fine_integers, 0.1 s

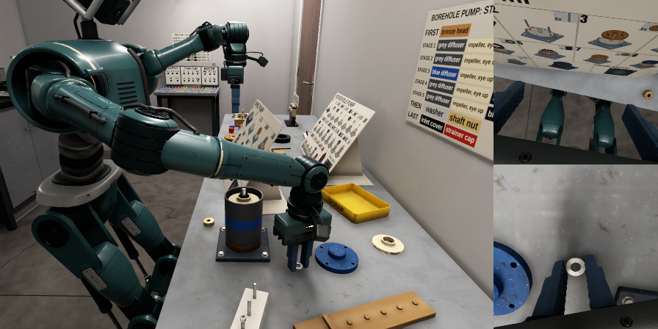R 553 -323 22, -1 0 -100, -92 -39 1, 21. L 405 101 280, 0 0 -100, 0 -100 0, 110. Base. Camera 433 -846 457, 1 93 -37, 100 0 1
55258,-32330,2190,26138,-17298,-152,2109,40457,10116,28032,-31416,-30,-21,11000,0,0,0

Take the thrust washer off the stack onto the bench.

55198,-32263,1211,26138,-17289,-73,1631,40440,10129,28040,-31419,-32,-17,11000,0,-11,0
